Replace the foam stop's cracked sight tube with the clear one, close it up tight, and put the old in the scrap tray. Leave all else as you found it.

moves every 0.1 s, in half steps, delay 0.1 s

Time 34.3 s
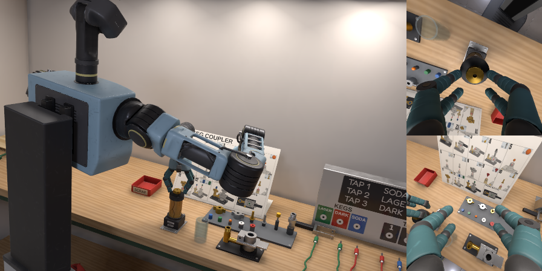C519 R544654600496576564600500506072t519456631i519544631m481544631r481456631e530612489 L492684609500600500401500515041t518528631i519471631m481472631r481528631e418620633

L518498487500664500500e524478485
L514498482500662500500e524478485
L509498478500662500500e519484486
L505498476500662500500e518484487
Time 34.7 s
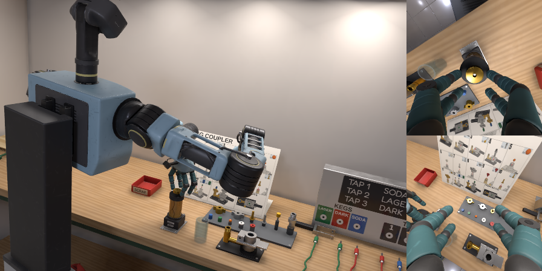C519 R544654600496576564600500506072t519456631i519544631m481544631r481456631e530612489 L495685607500600500446500584041t518528631i519471631m481472631r481528631e422617631

L499498476500662500500e513486491
L494498475500662500500e511488495
L489498475500662500500e506488498
L483500477500662500500e502488503
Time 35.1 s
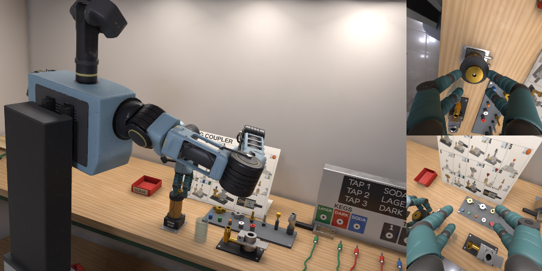C519 R544654600496576564600500506072t519456631i519544631m481544631r481456631e530611489 L495684603500600500528500596041t518528631i519471631m481472631r481528631e424615629

L481500481500662500500
L478500487500660500500
L476498491500654500500t500494500i500506500m500506500r500494500
L475498493500636500500t500496500i500504500m500503500r500497500
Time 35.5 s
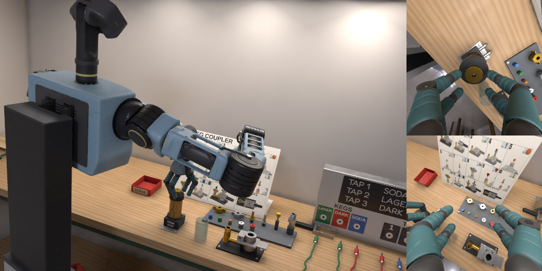C519 R544654600496576564600500506072t519456631i519544631m481544631r481456631e530612489 L493685601500600500590500543041t518528631i519471631m481472631r481528631e424613630

L480498497500610500500t500489497i500517496m500517495r500483496
L486498498500572500500t500496500i500504500m500504500r500496500
Lt500496501i500504501m500504501r500496501
Lt500503501i500497501m500501502r500499502
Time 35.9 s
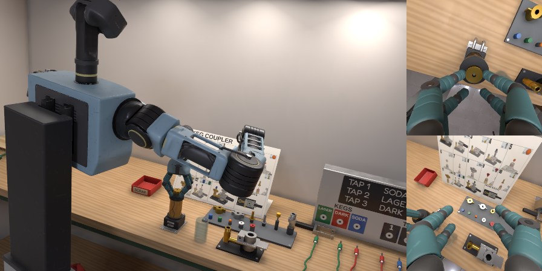C519 R544654600496576564600500506072t519456631i519544631m481544631r481456631e530612489 L490684600500600500599500488027t518521630i519478630m481482630r481518630e423612632

Lt500486495i500523491m500521492r500479492
Lt500472485i500542473m500540474r500460474
Lt500467480i500549463m500543464r500456464
L497498500500500500500t500471484i500545469m500529477r500471477
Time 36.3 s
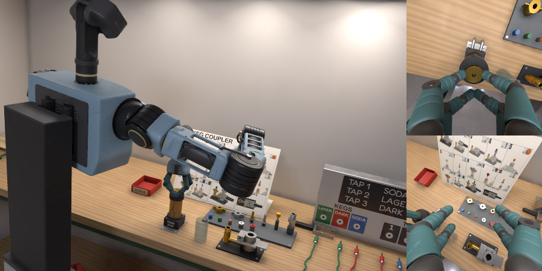C519 R544654600496576564600500506072t519456631i519544631m481544631r481456631e530612489 L490685600500600500599500484022t518518630i519480630m481495626r481505626e422612632

Li500544471m500528479r500472479
L497498500500498500500t501473487i500543473m500526481r500473481
L500498500500482500500i500542474m500526482r500474482
L503498500500462500500t500474487m500525482e504498495
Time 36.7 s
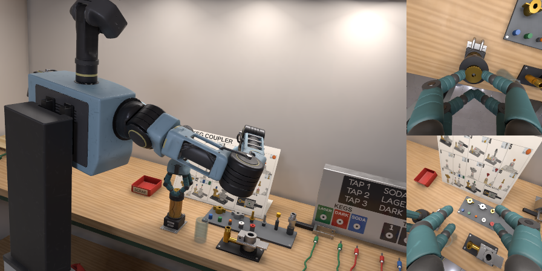C519 R544654600496576564600500506072t519456631i519544631m481544631r481456631e530612489 L490685600500600500599500485022t518518629i519480630m481495626r481505626e423612632

L508498501500432500500t500474488i500541475m500524483r500475483
L511498502500406500500t500475489i500540477m500524484r500476484
L514498505502380499500t500476489m500523485r500477485
L516498508502362499500i500539478m500522485e509508486
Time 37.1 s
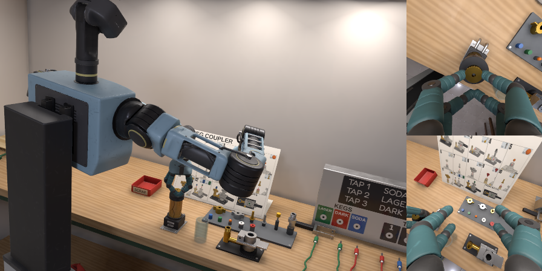C519 R544654600496576564600500506072t519456631i519544631m481544631r481456631e530612489 L492685600499600500598501520022t518518630i519480630m481495626r481505626e423613631

L515498514502352499500t500477489i500537479m500521486r500479486e508510487
L513498518502346499500t500477490i500536480m500520487r500480487e507504490
L510498520500344500500t500478491i500536481
L505498521500344500500i500535481m500519488r500480488
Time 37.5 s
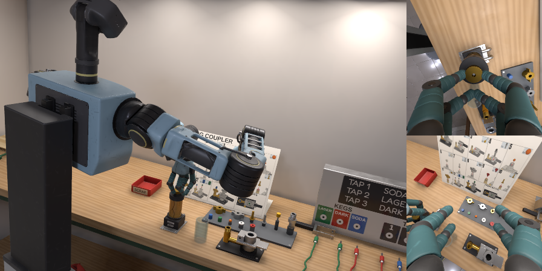C519 R544654600496576564600500506072t519456631i519544631m481544631r481456631e530611489 L495685602500600500557500582022t518518630i519480630m481495626r481505626e424614630

L499498523500342500500r500481488
L495498524502342499500
L491498522502342499500t501479491i500534483m500518489r500482489
L487498519502344499500i500533483e487510509
